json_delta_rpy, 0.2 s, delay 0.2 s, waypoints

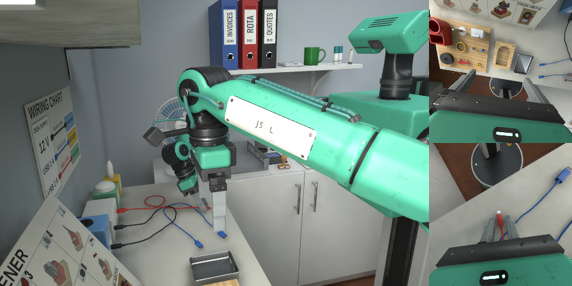R 557 -224 15, -38 16 -91, 35 94 2, 25. L 622 213 257, 0 0 -100, 0 -100 0, 110. Base. Camera 720 684 523, -21 -93 -29, -97 23 -3

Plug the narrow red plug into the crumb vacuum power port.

{"right": {"position": {"x": -0.6, "y": -0.6, "z": -0.5}, "rotation": {"roll": 0.2, "pitch": 0.4, "yaw": 0.4}, "grip": 0.00}, "left": {"position": {"x": 0.0, "y": 0.4, "z": 0.1}}, "base": {"forward": -0.4, "left": 0.0, "turn_left": 0.0}}
